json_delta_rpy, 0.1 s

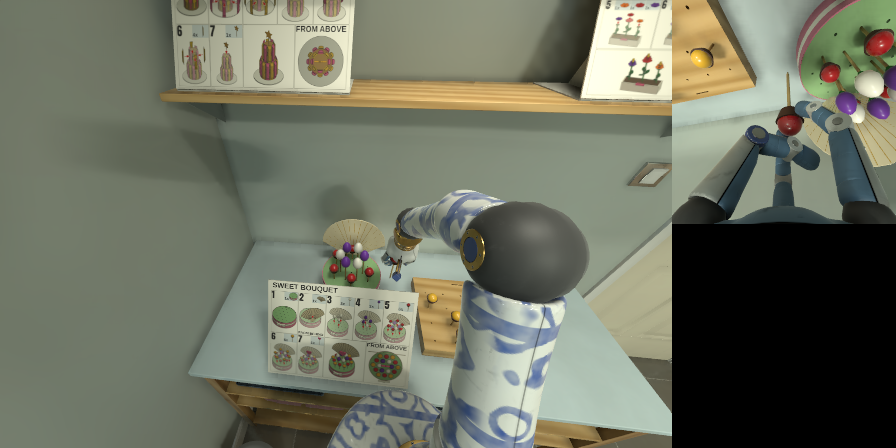R 569 30 1040, 38 -4 -92, 63 75 23, 36, tips 0 28 103, 21 11 151, -23 11 151. Base. Camera 25 162 1629, 76 10 -64, 12 -99 0

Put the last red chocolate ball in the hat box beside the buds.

{"arm": {"position": {"x": 4.3, "y": 2.7, "z": 0.8}, "rotation": {"roll": 0.1, "pitch": 0.1, "yaw": 4.2}, "grip": 0.15}}
